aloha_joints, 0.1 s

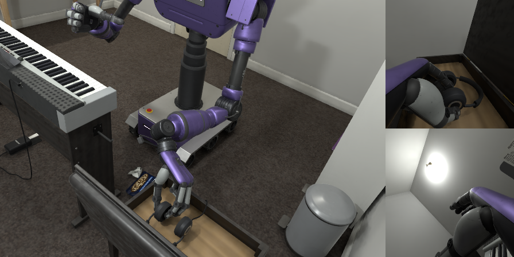R joints 22 32 -21 133 55 -13 67, 653 -82 996, 9 98 17, 92 -15 35, 168, tips 26 -18 216, 37 182 218, 7 183 219, -22 184 213, -49 181 180. L joints 28 10 -9 89 141 81 -67, 889 564 448, 58 15 -80, 9 -99 -12, 34, tips 27 -51 217, 41 -112 219, 10 -111 218, -17 -73 99, -38 -73 89. Torso joints 221. Camera 1511 1042 1525, -65 -42 -63, -62 77 12
[0.497, 0.173, -0.161, 1.548, 2.458, 1.410, -1.168, 0.21, 0.027, -0.051, 0.217, 0.041, -0.112, 0.219, 0.010, -0.111, 0.218, -0.017, -0.073, 0.099, -0.038, -0.073, 0.089, 0.392, 0.563, -0.358, 2.330, 0.956, -0.234, 1.176, 1.00, 0.026, -0.018, 0.216, 0.037, 0.182, 0.218, 0.007, 0.183, 0.219, -0.022, 0.184, 0.213, -0.049, 0.181, 0.180, 0.221]

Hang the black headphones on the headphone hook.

[0.435, 0.175, -0.172, 1.689, 2.415, 1.422, -1.133, 0.12, 0.029, -0.076, 0.209, 0.039, -0.099, 0.215, 0.010, -0.098, 0.213, -0.018, -0.075, 0.097, -0.038, -0.072, 0.090, 0.391, 0.562, -0.357, 2.330, 0.955, -0.236, 1.176, 1.00, 0.026, -0.018, 0.216, 0.037, 0.182, 0.218, 0.007, 0.183, 0.219, -0.022, 0.184, 0.213, -0.049, 0.181, 0.180, 0.221]
